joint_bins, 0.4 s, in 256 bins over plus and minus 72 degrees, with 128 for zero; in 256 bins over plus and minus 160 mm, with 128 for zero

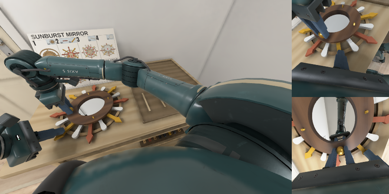R joints 83 -2 -73 65 -104 102 164, 501 61 851, 0 0 -100, -99 16 0, 24. L joints 109 61 -123 126 -90 25 152, 422 113 836, 31 -64 -70, -94 -13 -30, 0. Torso joints 262. Base. Head -37 46. Camera 93 -49 1191, 56 -42 -72, -61 -80 0

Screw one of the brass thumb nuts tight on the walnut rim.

129 128 126 128 129 127 105 90 128 128 128 128 128 128 128 1 128 128 128 128 128 128
